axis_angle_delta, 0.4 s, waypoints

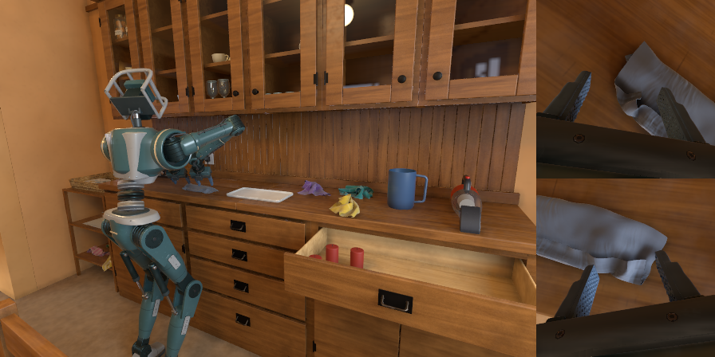R 390 -37 246, 55 26 -79, 46 -89 3, 66. L 390 172 235, 61 32 -73, 49 -87 2, 76. Base. Camera -770 -1289 599, 80 56 -20, 57 -82 -3

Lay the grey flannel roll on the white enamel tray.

right position: 2.4 0.5 1.0; rotation: -0.32 0.41 0.86 24.3
left position: 2.4 0.1 1.6; rotation: -0.38 0.47 0.80 24.6
base: 0.0 0.0 0.0
